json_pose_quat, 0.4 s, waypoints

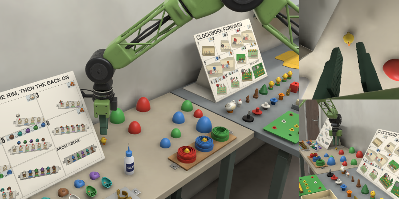R 1001 131 50, 2 0 -100, 24 -97 0, 24. Base. Camera 636 1064 699, 19 -86 -47, -97 -22 1
{"arm": {"position": [1.001, 0.131, 0.050], "rotation": [0.001, 0.993, 0.120, 0.010], "gripper": 0.024}, "base": [0.000, 0.000, 0.000]}

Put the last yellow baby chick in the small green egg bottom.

{"arm": {"position": [1.001, 0.130, 0.017], "rotation": [0.000, 0.988, 0.153, 0.009]}}
